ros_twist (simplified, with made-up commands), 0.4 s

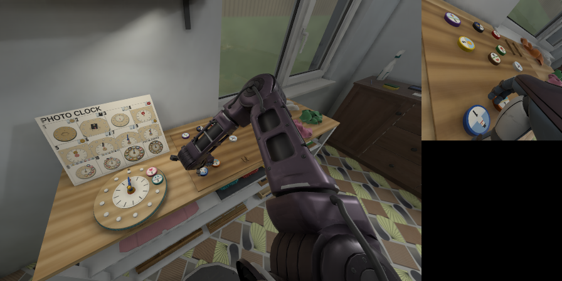R 473 -203 46, 0 0 -100, 59 -81 0, 59, tips 12 3 105, 20 74 105, 5 75 105, -9 34 55, -18 33 50. Base. Camera 123 -43 556, 64 -37 -67, -50 -87 0

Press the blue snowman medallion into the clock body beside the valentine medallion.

twist: {linear: {x: 0.002, y: 0.000, z: -0.047}, angular: {x: 0.00, y: 0.00, z: 0.00}}
gripper: {position: 0.045}
thumb: {thumb_x: 0.000, thumb_y: 0.010, thumb_z: 0.000}
index: {index_x: 0.000, index_y: -0.012, index_z: 0.000}
middle: {middle_x: 0.000, middle_y: -0.013, middle_z: 0.000}
ring: {ring_x: 0.000, ring_y: 0.000, ring_z: 0.000}
little: {little_x: 0.000, little_y: 0.000, little_z: 0.000}
cmd_vel: {linear: {x: 0.000, y: 0.000}, angular: {z: 0.000}}
